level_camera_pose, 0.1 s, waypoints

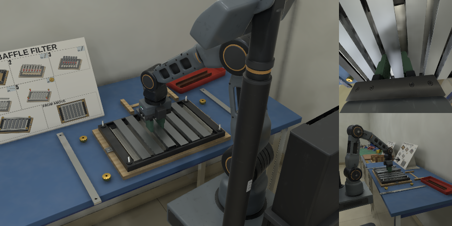R -43 723 1004, -2 100 4, 86 0 51, 29. Base. Camera 766, 1 56 83, 100 -1 0
R489681501498600504586500551029 B500500500

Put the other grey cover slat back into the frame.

R490683500498600505586500551001
